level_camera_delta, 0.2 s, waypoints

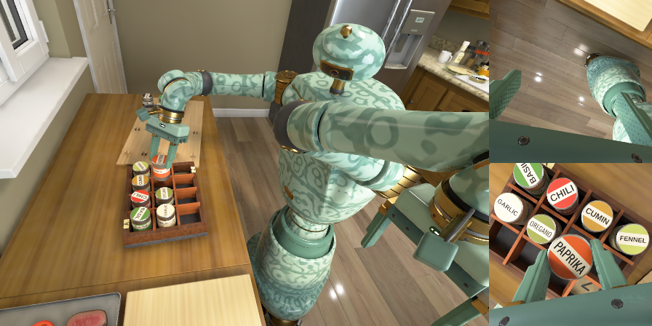R -179 495 585, -18 93 -33, -88 0 48, 46. L 254 311 175, 0 100 0, -40 0 91, 110. Base. Camera 649, 8 63 77, 99 -13 0

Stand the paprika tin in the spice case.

R500513501500500500490 L500500500 B500500500
